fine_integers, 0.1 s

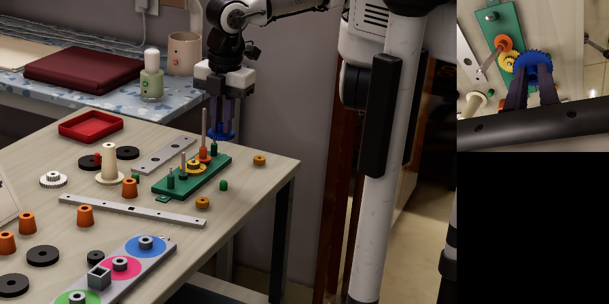R 562 23 123, 1 1 -100, -95 -30 -1, 15. Base. Camera -397 1015 716, 62 -66 -43, -71 -70 4
56249,2328,12333,-25202,18533,-83,1515,0,0,0

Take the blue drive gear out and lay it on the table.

54227,-1371,10043,-25248,18563,-67,41,3,5,2
